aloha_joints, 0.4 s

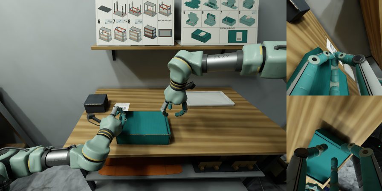R joints 119 26 -116 97 -100 85 39, 544 -128 150, 17 0 -98, -98 -1 -17, 36, tips 0 -26 147, 23 13 146, -22 13 146. L joints 59 40 -81 133 11 -96 -69, 565 113 132, 98 -17 -10, 10 -2 99, 0, tips 0 9 145, 5 -1 145, -5 -1 146. Torso joints 283. Base. Head 0 33. Camera 115 1 519, 84 0 -55, 0 -100 0
[1.026, 0.700, -1.416, 2.316, 0.187, -1.677, -1.210, 0.00, 0.000, 0.009, 0.145, 0.005, -0.001, 0.145, -0.005, -0.001, 0.146, 2.073, 0.462, -2.021, 1.691, -1.737, 1.482, 0.684, 0.26, 0.000, -0.026, 0.147, 0.023, 0.013, 0.146, -0.022, 0.013, 0.146, 0.283, 0.000, 0.000, 0.000, 0.001, 0.574]

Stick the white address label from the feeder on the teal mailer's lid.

[0.930, 0.383, -1.401, 2.309, 0.236, -2.008, -1.220, 0.21, 0.000, -0.013, 0.130, -0.023, 0.014, 0.119, 0.026, 0.014, 0.118, 2.072, 0.462, -2.021, 1.692, -1.737, 1.481, 0.684, 0.26, 0.000, -0.027, 0.147, 0.023, 0.013, 0.146, -0.022, 0.013, 0.146, 0.283, 0.000, 0.000, 0.000, 0.001, 0.574]
